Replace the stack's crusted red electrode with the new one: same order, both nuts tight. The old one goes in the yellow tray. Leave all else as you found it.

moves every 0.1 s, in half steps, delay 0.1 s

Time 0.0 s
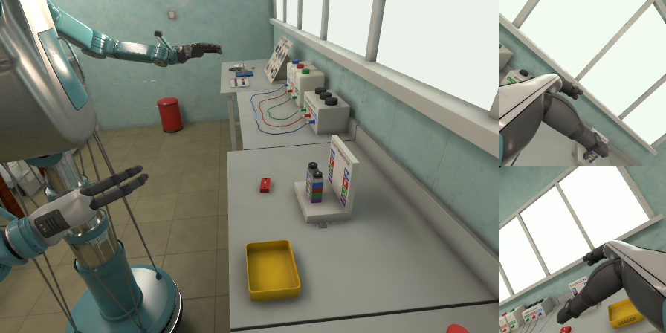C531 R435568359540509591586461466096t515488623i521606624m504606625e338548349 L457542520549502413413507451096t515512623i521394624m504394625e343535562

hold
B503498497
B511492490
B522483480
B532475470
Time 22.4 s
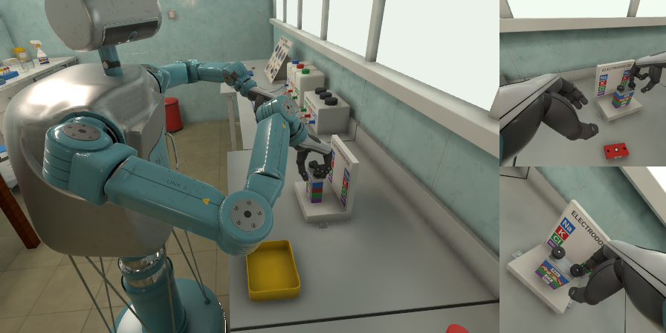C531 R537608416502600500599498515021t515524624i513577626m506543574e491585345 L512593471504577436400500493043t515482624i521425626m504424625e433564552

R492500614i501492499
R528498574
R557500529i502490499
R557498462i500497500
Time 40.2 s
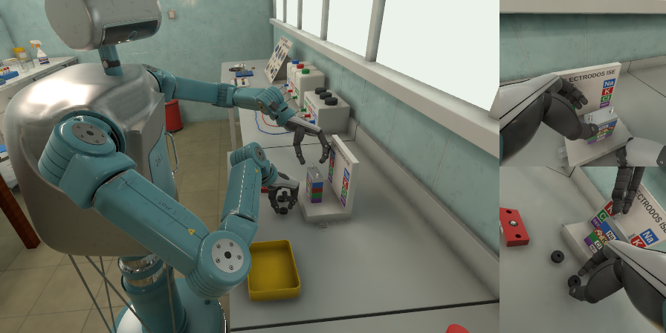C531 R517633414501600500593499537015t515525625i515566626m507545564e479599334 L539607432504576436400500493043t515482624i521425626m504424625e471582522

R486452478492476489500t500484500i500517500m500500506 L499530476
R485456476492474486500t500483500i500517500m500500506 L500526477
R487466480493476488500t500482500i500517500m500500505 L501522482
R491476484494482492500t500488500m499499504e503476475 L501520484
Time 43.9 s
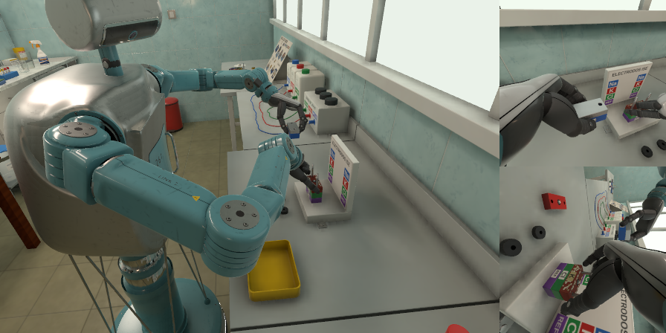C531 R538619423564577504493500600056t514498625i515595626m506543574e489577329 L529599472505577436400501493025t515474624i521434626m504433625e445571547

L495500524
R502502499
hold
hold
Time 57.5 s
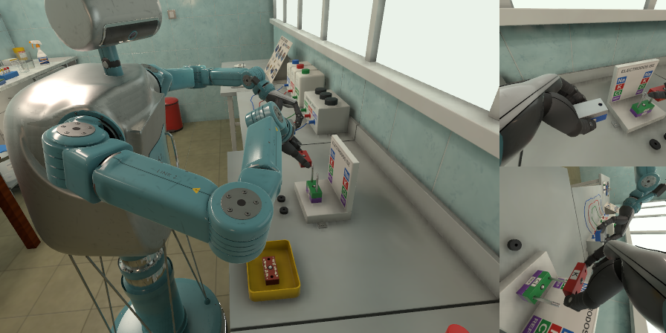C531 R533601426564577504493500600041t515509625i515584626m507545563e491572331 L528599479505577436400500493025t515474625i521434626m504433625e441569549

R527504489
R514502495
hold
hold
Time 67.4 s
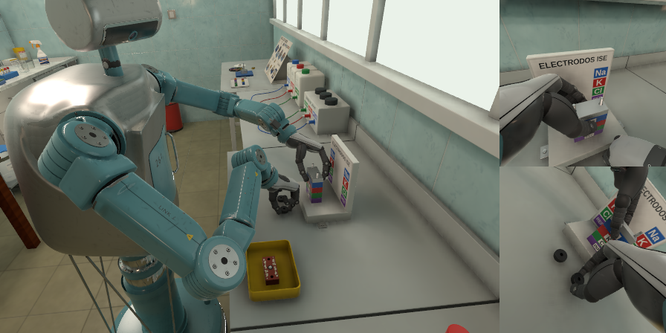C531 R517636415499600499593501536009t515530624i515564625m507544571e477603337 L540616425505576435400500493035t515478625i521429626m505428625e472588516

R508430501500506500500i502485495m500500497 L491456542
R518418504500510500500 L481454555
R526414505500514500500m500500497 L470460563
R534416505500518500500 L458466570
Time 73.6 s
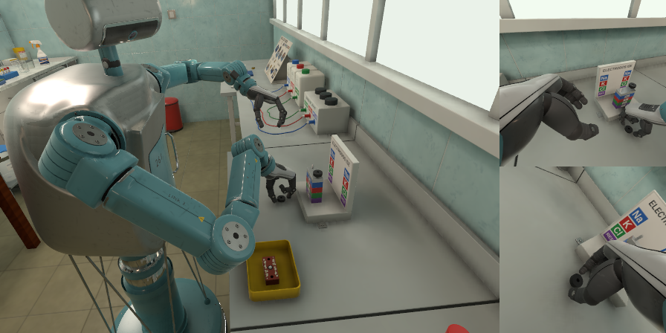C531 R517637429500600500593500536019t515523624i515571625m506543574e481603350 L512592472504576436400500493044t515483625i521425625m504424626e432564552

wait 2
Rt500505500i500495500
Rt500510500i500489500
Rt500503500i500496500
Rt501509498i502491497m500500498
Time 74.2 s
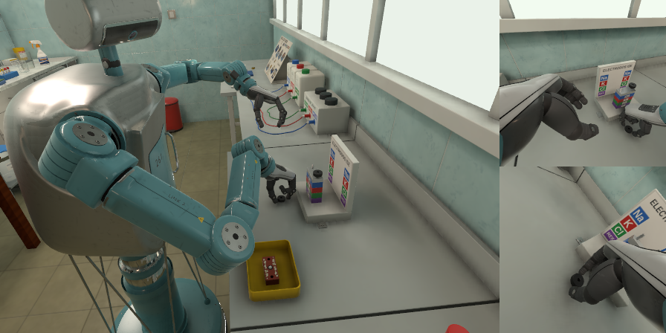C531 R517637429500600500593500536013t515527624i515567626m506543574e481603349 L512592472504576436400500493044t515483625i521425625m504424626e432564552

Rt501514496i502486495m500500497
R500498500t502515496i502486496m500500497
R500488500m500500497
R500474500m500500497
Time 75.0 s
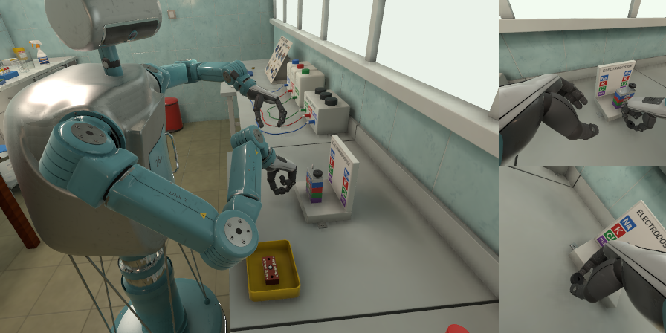C531 R517628429500600500594500535009t515530624i515564625m506543568e484599351 L512592472504576436400500493044t515483625i521425625m504424626e432564552

R534410499498520501500e543430523
R542414499498520501500m500500497e550404512
R553430500500516500500e541404504
R562450503500512500500e524430509
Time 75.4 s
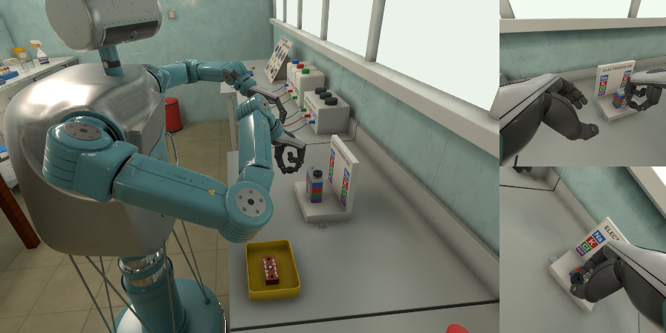C531 R524609429500600499597500522009t515530624i515564625m507543565e492585355 L512593472504576436400500493044t515483625i521425625m504424626e433565552

R565474503m500501499e511460512
R558492504e506480511
R540500503502500499500
R521502501
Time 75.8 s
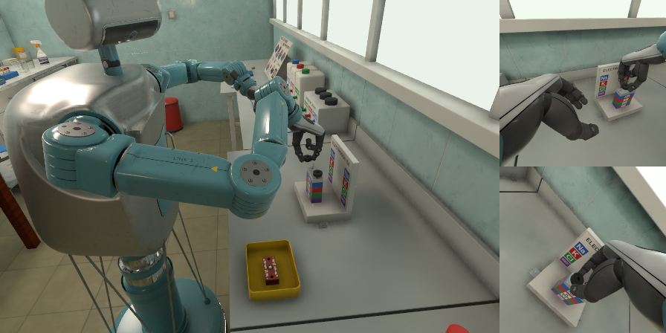C531 R537602430499600499599501517009t515530624i515564625m507544563e496575357 L512592472504576436400500493044t515483625i521425625m504424626e432564552

R510502500
R503502500
hold
hold
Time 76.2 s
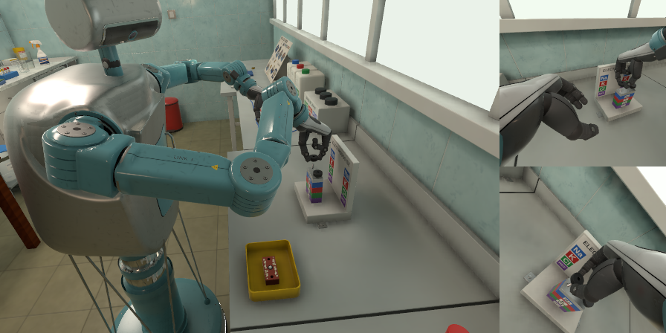C531 R540603430500600500599500517009t515530624i515564625m507544563e496574358 L512592472504576436400500493044t515483625i521425625m504424626e432564552

hold
R499502498
R498506497
R498508497
R499510498
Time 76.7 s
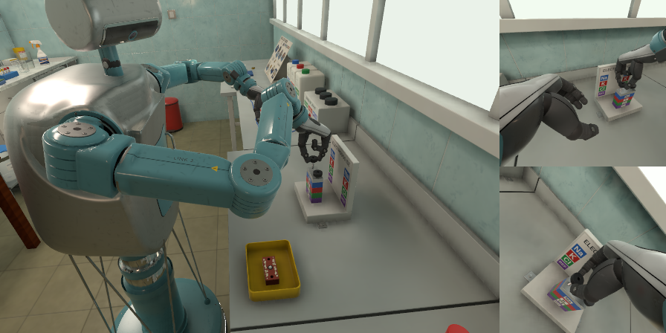C531 R539604430500600500599500517009t515530624i515564625m507544563e496575357 L512592472504576436400500493044t515483625i521425625m504424626e432564552

R500512500
R500512500
R500512500
R500512500
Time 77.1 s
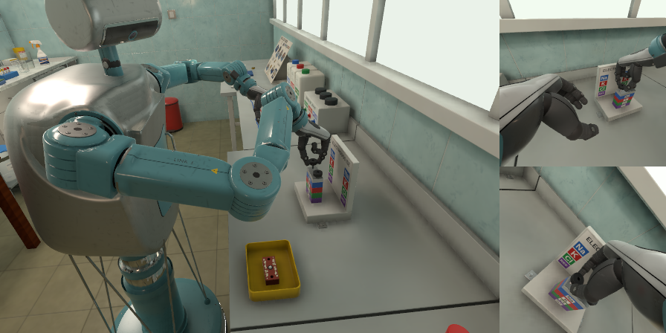C531 R539606429500600500599500517009t515530624i515564625m507544563e495576357 L512592472504576436400500493044t515483625i521425625m504424626e432564552

R500512500
hold
hold
Rt502513496m500501500
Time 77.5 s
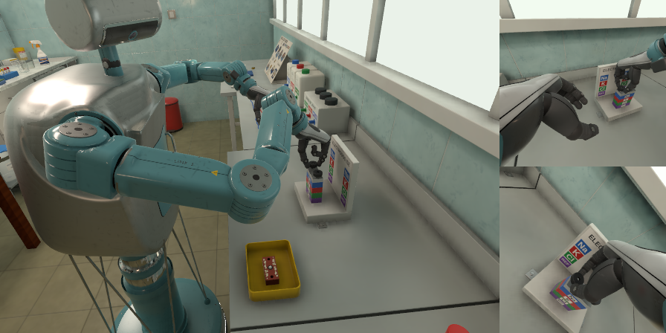C531 R539608429500600500599500517011t515529624i515566625m507544563e495577357 L512592472504576436400500493044t515483625i521425625m504424626e432564552

Rt501506498i501494498
Rt500499500i500501500m500499500
Rm500499500
R498500501t500498500i500501500
R485500504t500498500i500502500
R474498499t500497500i500503500
R477498467
R486500432
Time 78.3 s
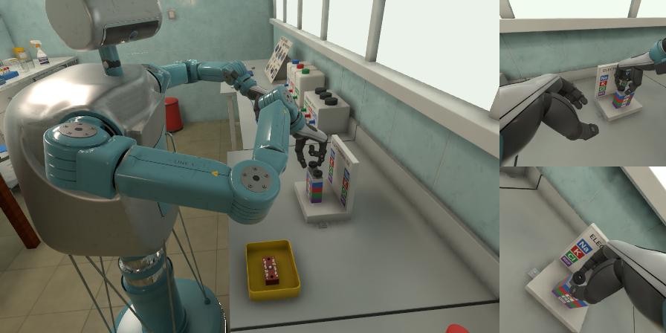C531 R537607430500600500599500517017t515527624i514573626m507544563e495578356 L512593472504576436400500493044t515483625i521425625m504424626e433564552

R495502411i501491499
R509500416t500499500m500500503e486498425
R544502439i499496499m500500505
R565502473i498487498
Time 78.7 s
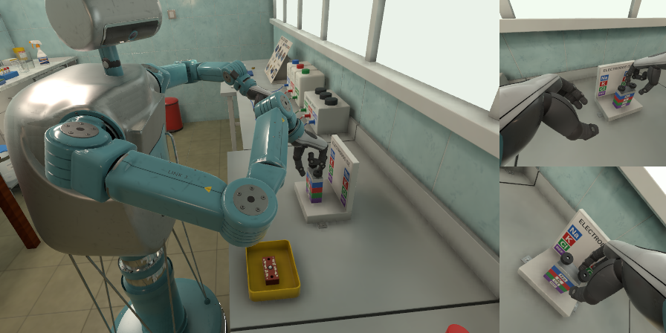C531 R536607417501600501598499519022t515525624i518580627m507544564e493579343 L512593473504576435400500493044t515483625i521425625m504424626e432564552

R550498542t500499500i499496499m500500504
R519500594i499501500m500500504
R497500615m500499504
R485498622t517508502m500500502
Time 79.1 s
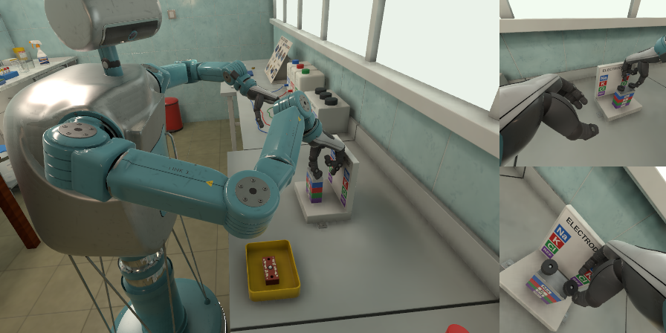C531 R545608419499600499599501517025t500516623i515568625m507544569e494577350 L512592472504576436400500493044t515483625i521425625m504424626e433564552

R461502577t512512500m500500502e504494558 L502502506500500500500
R435500524t513512500
R452502454t504507499m500500502
R481500409t499501500
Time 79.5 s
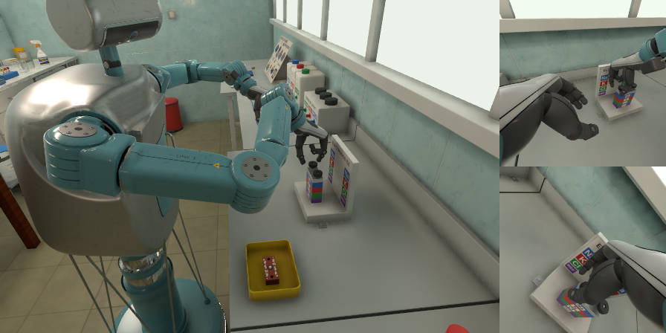C531 R537608435500600499598500517019t517523624i515570625m507543572e495577361 L512593473504576436400500493044t515483625i521425625m504424626e432565552

R503500385t498499500
R510500387i500489499
R539500433i500497500
R564502479i499488499e506484501
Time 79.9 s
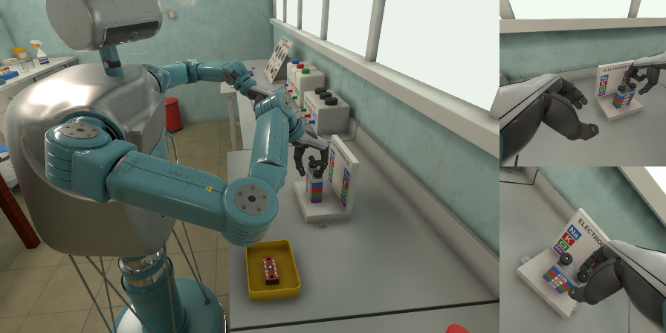C531 R537607414500600500598500518021t516524624i515575626m507543573e492579341 L512593473504576436400500493044t515483625i521425625m504424626e432564552

R551500544i500497500e517482555
R519500591i500499500m500500501e518486587
R497500615i500501500e513490603
R485498622t516510501e507490602
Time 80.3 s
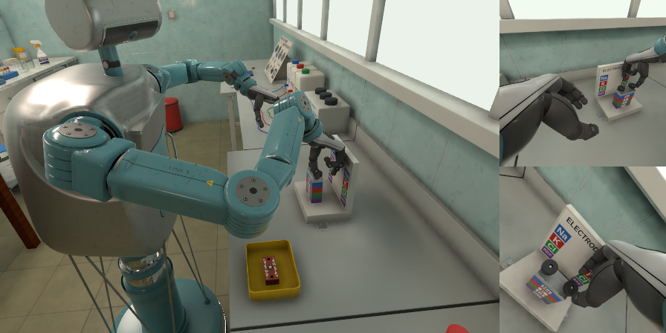C531 R545608422499600499599501517032t501510623i515569625m507543574e495576355 L512592472504577436400500493044t515483625i521425625m504424626e433564552

R461502575t510511500
R434500522t513513500
R451502455t504507500
R482500411t499501500
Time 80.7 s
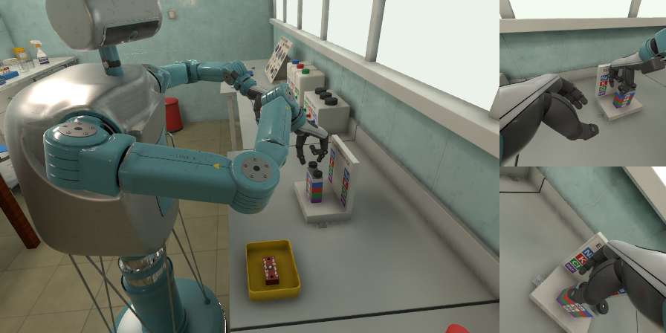C531 R537608435500600499598500517019t517523624i515570625m507543574e495577362 L512593473504576436400500493044t515483625i521425625m504424626e432564552

R503500385t498499500
R508500386i499489499e482500401
R539498433t499499500i500497500e493488448
R563502480i499488499
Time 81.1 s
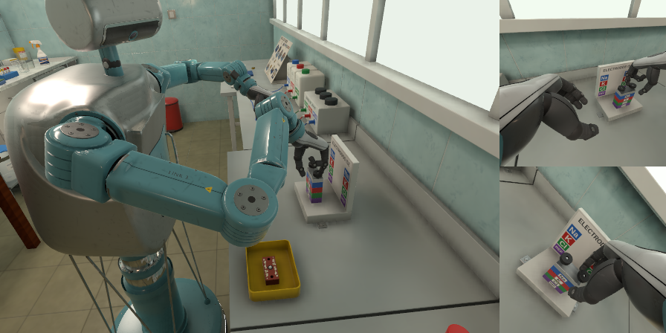C531 R537608413500600500598500518020t516524624i515575626m507543574e492579341 L512592472504576436400500493044t515483625i521425625m504424626e432564552

R551500544i500497499
R521500590i500500499
R497500615i500501500
R485498622t515511501
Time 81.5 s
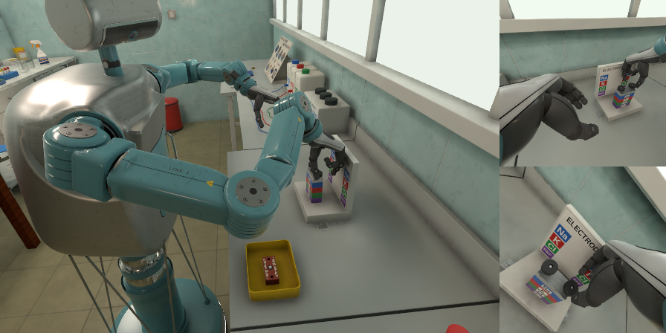C531 R545608419499600499599501517027t502514624i515569625m507543574e494577350 L512592472504577436400500493044t515483625i521425625m504424626e433564552

R461502575t509511500e502496556
R434498522t513513500
R451500455
R482500411t500501500
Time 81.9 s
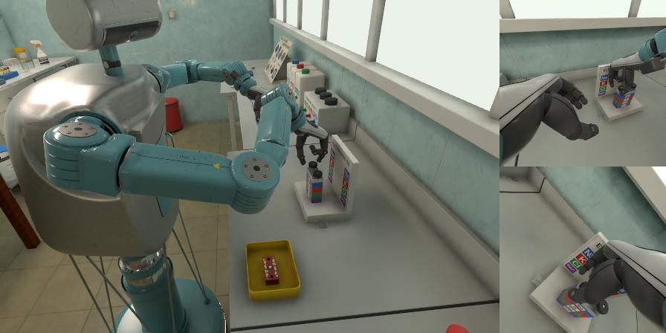C531 R537608435500600499598500517019t516523625i515570625m507543574e495577362 L512593473504576436400500493044t515483625i521425625m504424626e432565552

R503502385t498498500
R508502386i499489499
R539498433e491490449
R564502479i499488499e506482501
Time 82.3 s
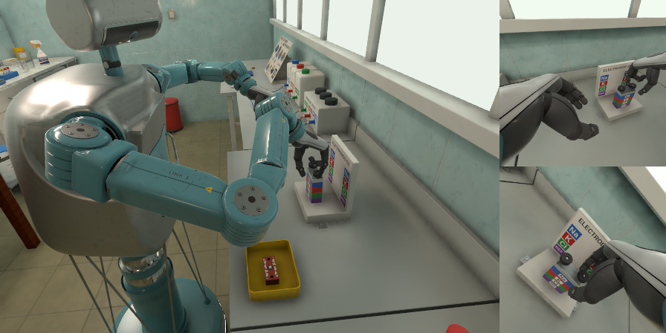C531 R536607416501600500598499518023t516524624i516580626m507543574e493580343 L512592472504576436400500493044t515483625i521425625m504424626e432564552

R550500542i500497499e516484554
R519502591i500500499e518490587
R497498615i500501500
R485498622t516511501
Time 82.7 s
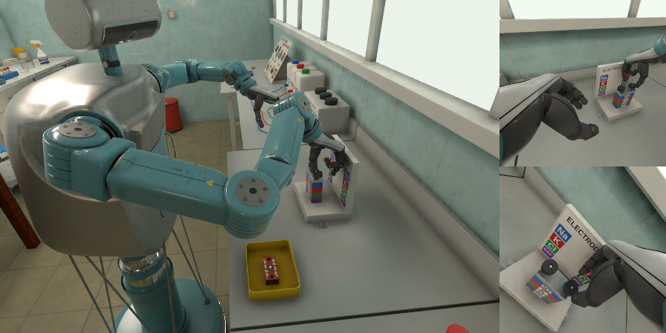C531 R545608419499600499599501517027t501514623i515569625m507543574e494577350 L512592472504577436400500493044t515483625i521425625m504424626e433564552

R461502575
R434500522t513513500
R451502455t505507499
R482500411t500501500e493510412
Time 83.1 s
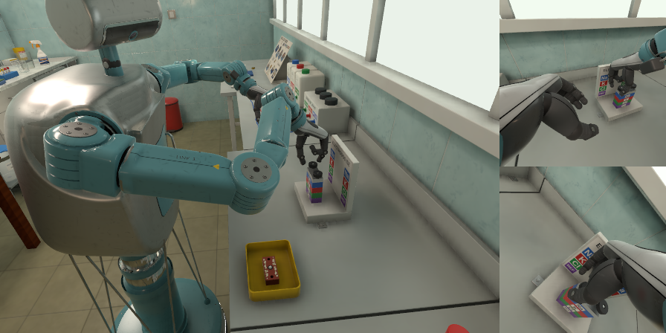C531 R538608435500600499598500517019t516523625i515570625m507543574e495578362 L512593473504576436400500493044t515483625i521425625m504424626e432564552

R503500385t498499500e489502396
R508500386i499489499e482502401
R539500433i500497500e491494449
R564502479t499499500i499488499
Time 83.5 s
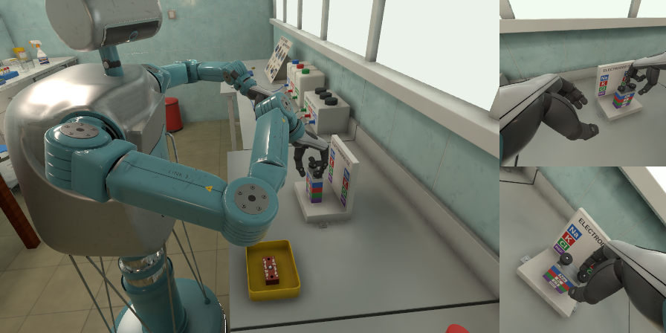C531 R536607416501600501598499518023t516524624i516580626m507543574e493579343 L512592472504576436400500493044t515483625i521425625m504424626e432564552

R551500544i500497499
R519500591i500500499
R497500615t503501500i500501500
R485498622t516510501
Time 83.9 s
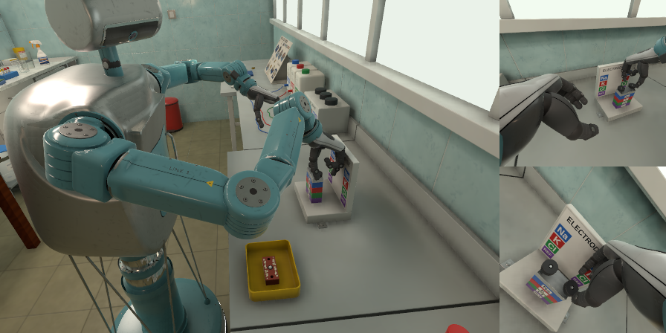C531 R545608419499600499599501517027t501515623i515569625m507543574e495577350 L512592472504577436400500493044t515483625i521425625m504424626e433564552

R461500575t510512500
R434498522t513513500e497508502
R451502455t505507499e496512448
R482500411t500501500e493510412
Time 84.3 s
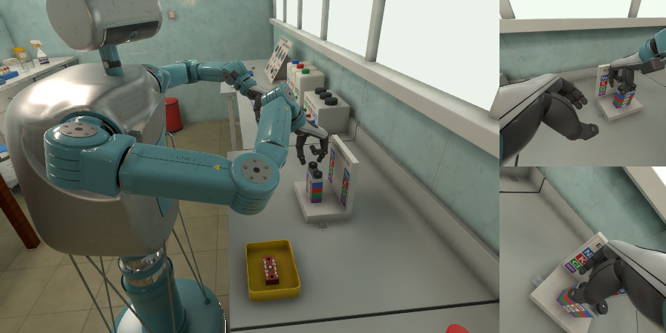C531 R538608435500600499598500517019t516523625i515570625m507543574e495577362 L512593473504576436400500493044t515483625i521425625m504424626e432564552

R501502386t498499500
R501502386i499489499
R502498430t499499500i500497499
R499502466i499487498
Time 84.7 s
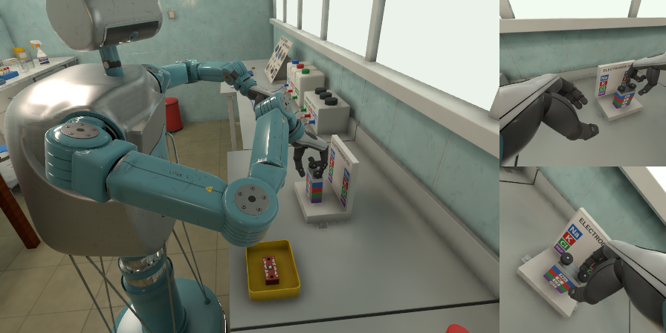C531 R536608416501600501598499518023t516524624i516582627m507543574e493580343 L512593472504576436400500493044t515483625i521425625m504424626e432564552

Ri500494499
R501500502i500499500
Ri500501501
hold
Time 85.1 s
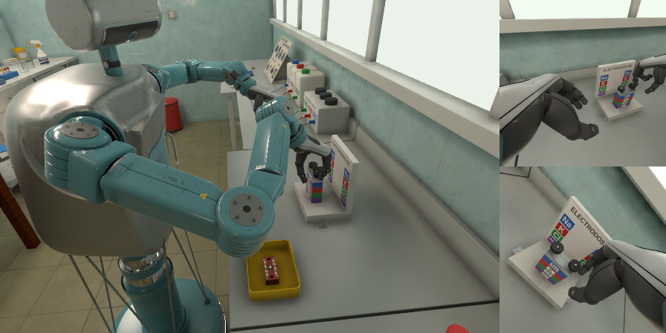C531 R536608412500600500599500517017t516524624i515569625m507543574e492580339 L512593472504576436400500493044t515483625i521425625m504424626e432564552

R506500501
R537500502
R564500512
R550500550
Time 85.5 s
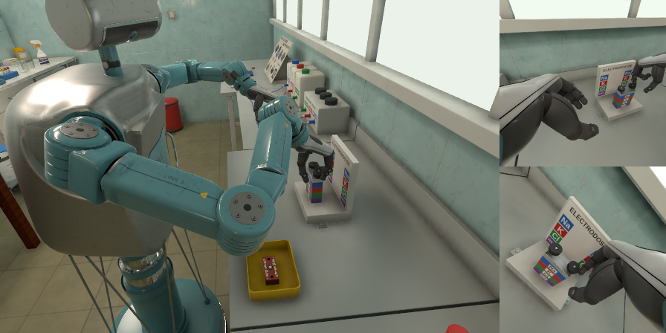C531 R539608412500600500599500517018t516524624i515570626m507543574e492579340 L512592472504577436400500493044t515483625i521425625m504424626e432564552

R519500588
R497500615e513484600
R488498622t515511501
R461502575
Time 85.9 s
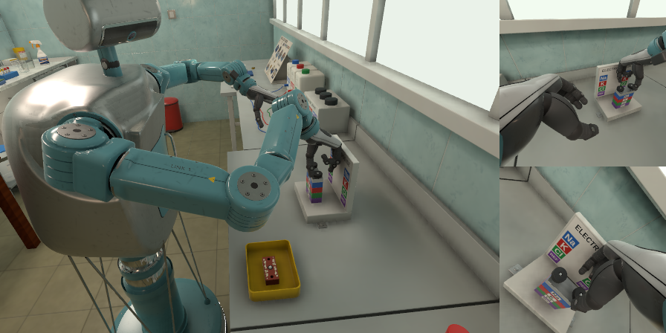C531 R544608426499600500598501518027t509515625i515570626m507543574e495577355 L511592472504577436400500493044t515483625i521425625m504424626e433564552

R433500521t513513500
R451502455t505507499
R482500411t500501500
R503500385t498499500e489506396
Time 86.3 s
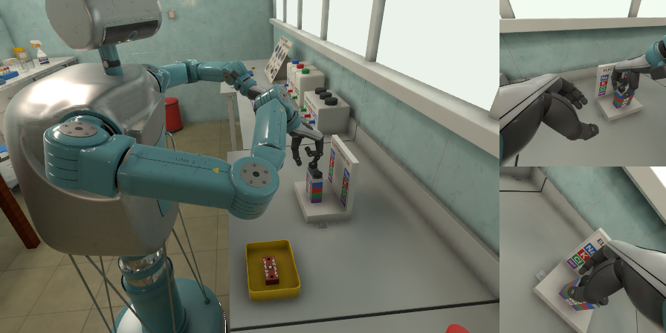C531 R535608431501600501598499518021t517525624i517578627m507543574e494579354 L512593473504576436400500493044t515483625i521425625m504424626e432564552

R509500383i499489498e484498396
R540498430i500497499
R564502479i499488498
R549500545i500497500
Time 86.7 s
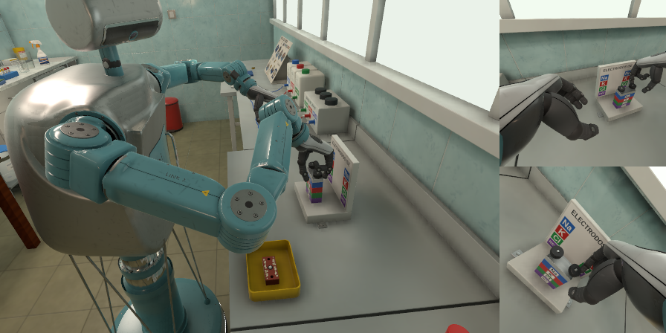C531 R539608412500600500598500517019t515524624i515572625m507543574e492579341 L512592472504577436400500493044t515483625i521425625m504424626e432564552

R519500591i499500500
R497500615i500501500
R486498621t515510501
R461502575t509511499e502496556
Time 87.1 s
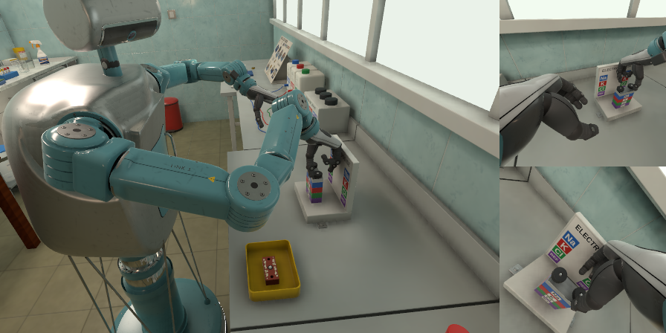C531 R544608426499600500598501518027t509514625i515570625m507543574e495577355 L511592472504577436400500493044t515483625i521425625m504424626e433564552

R434498522t513513500
R451500455t505508499
R482500411t499501500
R503502385t498499500
